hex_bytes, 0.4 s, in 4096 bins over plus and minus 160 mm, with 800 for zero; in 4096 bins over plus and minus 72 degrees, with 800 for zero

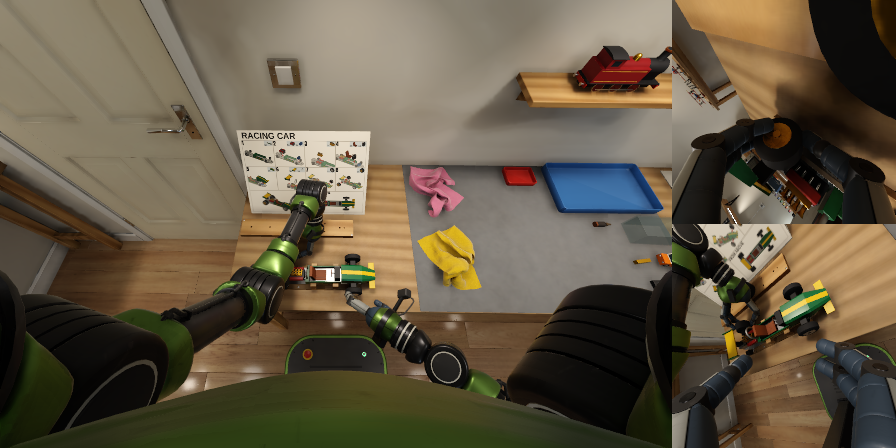R 68 693 142, -34 76 55, 81 53 -23, 69, tips 0 -44 145, 12 43 146, -12 42 146. L -158 848 332, -63 61 -49, 76 62 -20, 36, tips 0 26 144, 12 -19 144, -12 -35 147. Base. Head 0 62. Camera 1683, 0 89 46, 100 0 0

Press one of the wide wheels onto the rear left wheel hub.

7FC8017FB80080080072B80080080080080080080080080084B7E67A28028047FCD5B8007DC7EE8008267F38008257EC7FA800801800800
